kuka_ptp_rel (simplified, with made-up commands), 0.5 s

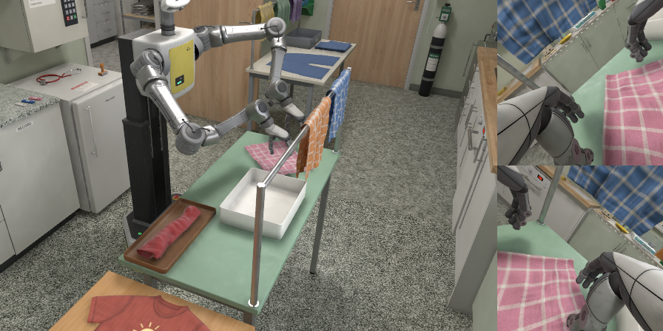R joints 48 34 -62 107 23 -79 68, 659 -64 904, 2 1 -100, 99 14 2, 56, tips 13 15 134, 25 87 135, 7 87 135, -12 87 132. L joints 92 51 -126 111 23 -42 115, 656 152 902, 2 0 -100, -99 15 -2, 56, tips 13 -15 134, 25 -86 135, 7 -87 136, -12 -88 131. Torso joints 764. Base. Camera 1157 -1701 1847, -32 80 -51, 92 39 4

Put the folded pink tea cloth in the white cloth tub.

R: PTP_REL {A1 -3.03, A2 -4.76, A3 -0.38, A4 3.65, A5 -7.61, A6 -15.60, A7 13.98}
L: PTP_REL {A1 -0.05, A2 -1.36, A3 -1.26, A4 -7.55, A5 -6.30, A6 17.10, A7 -9.33}
L: GRIP(55.6)
SET_torso({t1 0.8})
